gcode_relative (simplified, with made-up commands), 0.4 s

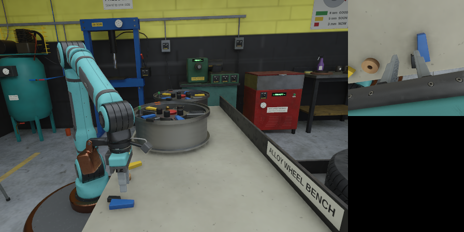R -166 -501 50, 0 0 -100, -84 -54 0, 32. Base. Camera -564 -931 435, 82 50 -28, 51 -86 -3

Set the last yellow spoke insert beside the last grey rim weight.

G91 G1 X76.9 Y50.1 Z2.7 A0.3 B0.0 C15.5 S44.4
